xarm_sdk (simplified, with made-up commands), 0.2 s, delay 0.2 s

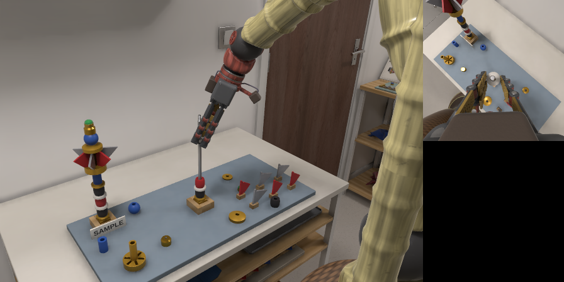R 591 27 1038, 26 29 -92, 75 -67 0, 34. Base. Camera -172 520 1471, 74 -51 -44, -56 -83 1
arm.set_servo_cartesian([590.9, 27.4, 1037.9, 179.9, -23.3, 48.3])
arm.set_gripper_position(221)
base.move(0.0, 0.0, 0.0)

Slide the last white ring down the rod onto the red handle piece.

arm.set_servo_cartesian([590.5, 26.8, 960.4, 179.5, -26.5, 48.4])
arm.set_gripper_position(202)
base.move(-0.1, 0.1, 0.0)
